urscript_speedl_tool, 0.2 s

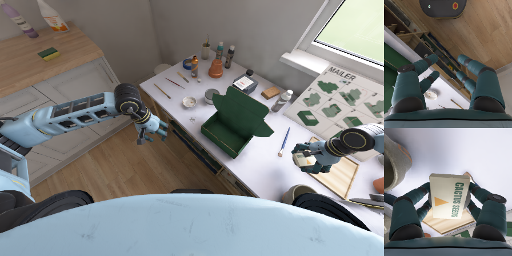R 469 534 154, 1 100 0, -14 0 99, 58, tips 19 -35 131, 19 40 131, -19 42 131, -19 -37 131. L -147 486 248, 14 99 0, -99 14 1, 35, tips 18 25 131, 19 -26 131, -19 -25 131, -19 26 131. Base. Head 1 60. Camera 1395, 0 86 50, 100 0 0

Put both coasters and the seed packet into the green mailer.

speedl(in_tool([0.228, 0.053, -0.015, 0.00, 0.00, -0.99]), a=5) # right
rq_move(154) # right
set_thumb([0.000, 0.000, 0.000]) # right
set_index([0.000, 0.000, 0.000]) # right
set_middle([0.000, 0.000, 0.000]) # right
set_ring([0.000, 0.000, 0.000]) # right
speedl(in_tool([0.000, 0.000, 0.000, 0.00, 0.00, 0.00]), a=5) # left
rq_move(177) # left
set_thumb([0.000, 0.000, 0.000]) # left
set_index([0.000, 0.000, 0.000]) # left
set_middle([0.000, 0.000, 0.000]) # left
set_ring([0.000, 0.000, 0.000]) # left
set_base([0.000, 0.000, 0.00])
set_head([0.00, 0.00])
